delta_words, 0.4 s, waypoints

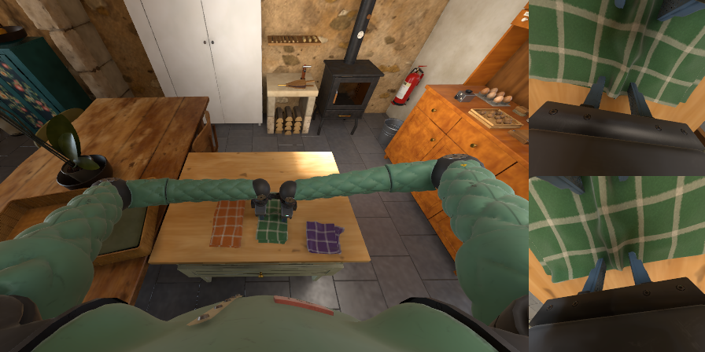R 97 814 420, -4 100 0, 4 0 100, 41. L -12 814 430, 4 100 0, -4 0 -100, 41. Base. Head 0 50. Camera 1608, 0 77 64, 100 0 0

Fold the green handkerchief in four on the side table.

R down 2 tipaway 0 close 15 L down 2 tipaway 0 close 15
